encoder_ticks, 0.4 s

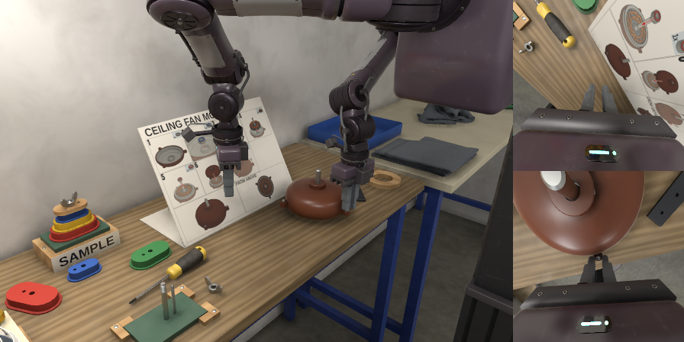R joints 70 21 -119 106 -59 -28 2, 288 -61 52, 0 0 -100, -16 -99 0, 13. L joints 91 41 -123 98 -58 -4 20, 453 208 132, 0 -1 -100, 81 -59 1, 13. Torso joints 924. Base. Camera -215 796 577, 64 -65 -41, -71 -70 1
2841,2286,696,3254,1373,1731,2066,13,3084,2512,654,3168,1389,2004,2281,13,924,0,0,2048

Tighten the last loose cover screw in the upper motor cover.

2899,2258,624,3266,1428,1762,1709,0,3084,2512,654,3168,1390,2004,2281,13,924,0,0,2048
